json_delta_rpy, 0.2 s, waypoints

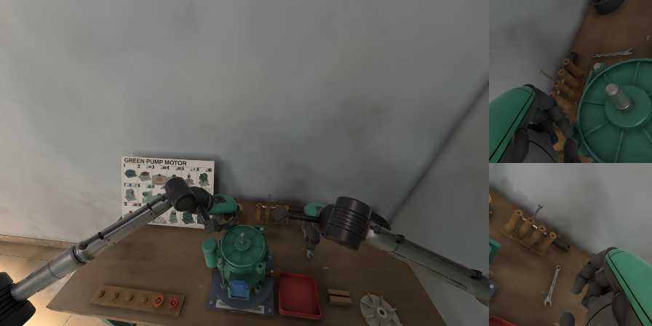R 398 -124 263, 0 -1 -100, 100 -9 0, 12, tips 17 28 106, 17 66 108, 6 43 74, -10 40 66, -21 39 60. L 437 100 215, 1 -1 -100, -71 71 -1, 0, tips 17 -37 106, 18 -57 109, 6 -44 70, -9 -41 62, -22 -41 56. Base. Camera 97 9 693, 82 9 -57, 11 -99 0

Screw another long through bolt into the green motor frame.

{"right": {"position": {"x": 0.5, "y": 0.2, "z": -0.2}, "thumb": {"thumb_x": -0.7, "thumb_y": 0.3, "thumb_z": -0.1}, "index": {"index_x": -0.3, "index_y": 0.2, "index_z": 0.4}, "middle": {"middle_x": 0.0, "middle_y": 0.1, "middle_z": 0.2}, "little": {"little_x": 0.3, "little_y": 0.0, "little_z": 0.1}}, "left": {"position": {"x": 0.5, "y": 0.8, "z": -1.4}, "rotation": {"roll": 0.0, "pitch": 0.1, "yaw": 0.0}, "thumb": {"thumb_x": -1.0, "thumb_y": -11.0, "thumb_z": -6.0}, "index": {"index_x": 1.9, "index_y": 11.1, "index_z": -7.1}, "middle": {"middle_x": 0.0, "middle_y": 0.0, "middle_z": 0.1}, "ring": {"ring_x": 0.0, "ring_y": 0.0, "ring_z": -0.8}, "little": {"little_x": 0.2, "little_y": 0.0, "little_z": 0.1}}, "base": {"forward": 0.0, "left": 0.2, "turn_left": 0.0}}
